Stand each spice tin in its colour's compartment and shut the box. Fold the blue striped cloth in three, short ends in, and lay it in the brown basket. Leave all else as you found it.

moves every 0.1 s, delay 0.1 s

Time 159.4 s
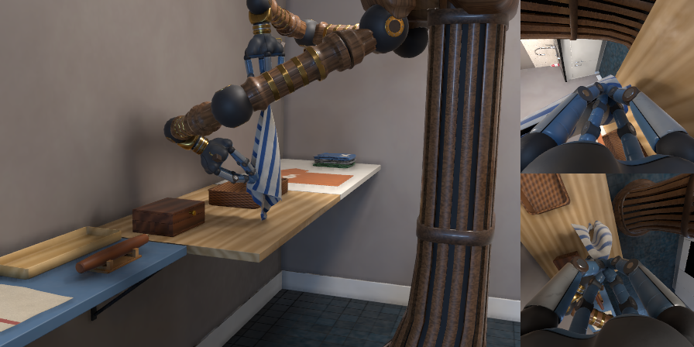C510 R507517764511599496516494401000t500489678i510499679m498502673r486501680e546465858 L494587745583554514474559424000t500509680i512502682m499491683r488498683e485524646

hold
hold
R503501499500504500500 L501495492498497502500
R505504499501509500500 L501490483495494505500
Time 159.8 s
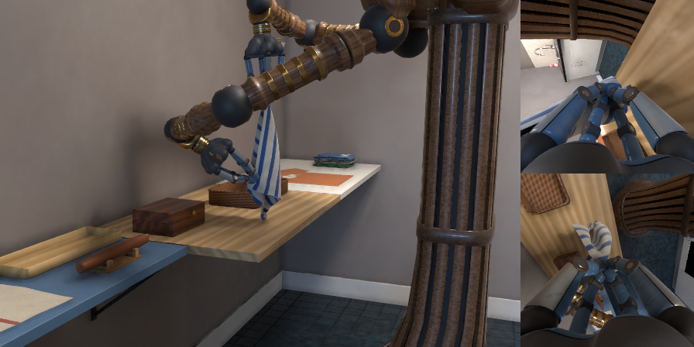C510 R507517764511599496515494401000t500489678i510499679m498502673r486501680e546465858 L494587745583554514474559424000t500509680i512502682m499491683r488498683e485524646

R507505498501512500500 L500486476494492507500
R507506498501513500500 L499484473493491508500e501481464
R507506498502514500500e502498501 L499483472492490508500e502478464
R507506499502514500500e501496501 L499483473492490508500e504479467
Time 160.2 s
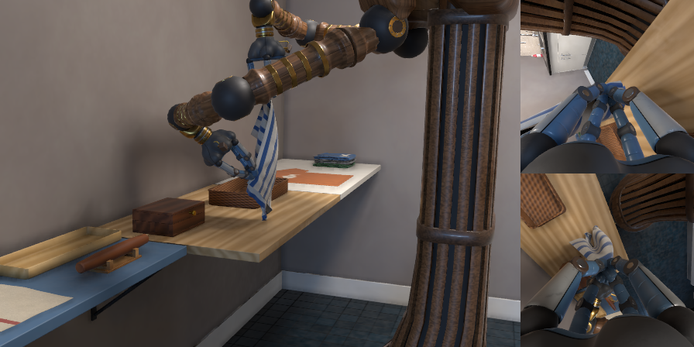C510 R509520764511599495496496400000t500489678i510499679m498502673r486501680e547465859 L493581735574565518478548415000t500509680i512502682m499491683r489498683e486519631

R507506499501513499500e501499501 L500483475492491507500e505479470
R507507499501513499500e501501501 L501483476492491507500e505478472
R507507499501514500500e501500501 L502482477492491507500e505477473
R507507498501514500500 L502482478492491508500e505476475
